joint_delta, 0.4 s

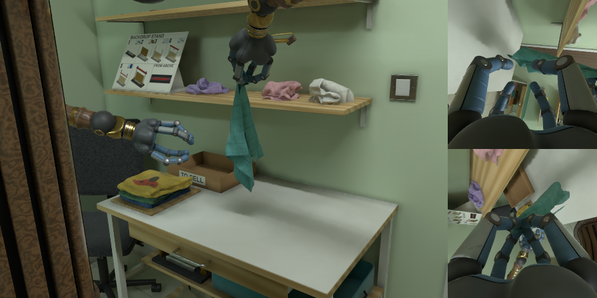R joints 56 92 -96 133 63 -48 -97, 622 -52 500, 44 51 -74, -88 6 -47, 5, tips 0 -13 174, 10 -3 172, -1 11 172, -10 1 172. L joints 91 64 -136 124 -4 -5 -89, 544 145 270, 63 -70 -34, 69 29 66, 60, tips 0 39 179, 40 0 179, 0 -40 179, -40 0 179. Torso joints 522. Base. Camera -357 -725 617, 76 59 -28, 61 -79 -4

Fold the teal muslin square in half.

R500500500500500500500495t500513491i481503487m501480486r520499487 L500500500500500500500501t500501500i500500500m500500500r500500500 B500500500
